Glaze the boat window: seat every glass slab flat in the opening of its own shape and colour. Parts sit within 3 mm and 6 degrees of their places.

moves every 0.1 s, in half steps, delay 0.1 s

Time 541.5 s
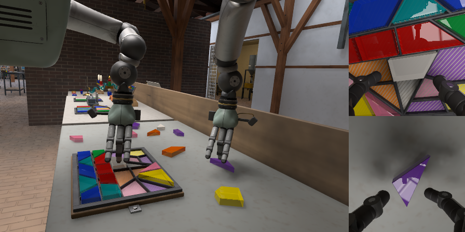C511 R541559428498600496459496409048t500466645i523595635m500532646r477602629e528448367 L461556410499599489486510598073t500547645i523399631m500456647r477398630e448462485

L493486576502478501500e433476554
L489490604504470502500e408474565
L487494621504464502500e387476569
L486498627504462502500e380480559
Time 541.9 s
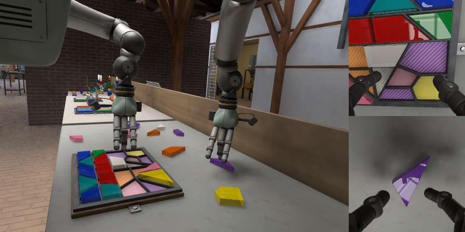C511 R541559428498600496459496409048t500466645i523595635m500532646r477602629e528448367 L460553425499600491471509595073t500547645i523399631m500456647r477398629e435456496

L488498632504460502500
L487498630504462502500
L489498630504462502500
L489498630504462502500
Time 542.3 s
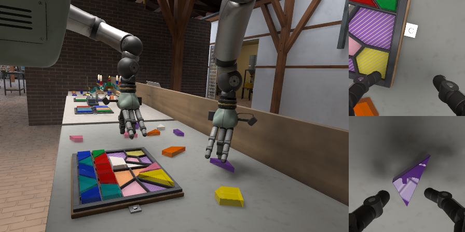C511 R541559428499600496459496409048t500466645i523595635m500532646r477602629e528448367 L457553454501600492444507583073t500547645i523399631m500456647r477398629e408453506

L489498630504460502500e425490507
L487498630504460500500e441490505
L488500628504462500500e452492499
L489502630503462499500
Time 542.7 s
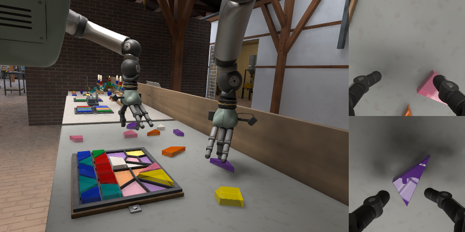C511 R541559428499600496459496409048t500466645i523595635m500532646r477602629e528448367 L455553483502600495422505562073t500547645i523399631m500456647r477398629e389451508

L490504629503462499500
L487510630504460500500
L488516628504462500500
L488518622503464499500
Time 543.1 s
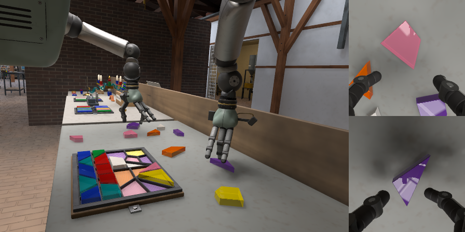C511 R541559428499600496459496409048t500466645i523595635m500532646r477602629e528448367 L452555513503600497407504537073t500547645i523399631m500456647r477398629e383452508

L489516609503466499500
L493514586503474499500e536504503
L495506552503484499500
L499500523503492499500
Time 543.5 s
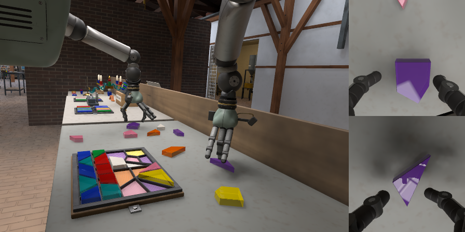C511 R541559429499600496459496409048t500466645i523595635m500532646r477602629e528448367 L450559537504600498401504513073t500547645i523399631m500456647r477398629e387453508

hold
hold
hold
hold
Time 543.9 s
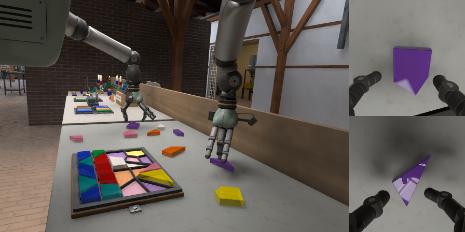C511 R541559428499600496459496409048t500466645i523595635m500532646r477602629e528448367 L450559541504600499401504509073t500547645i523399631m500456647r477398629e388453508

hold
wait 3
L495506496500496500500
L492516494502492501500
L491522496502494501500
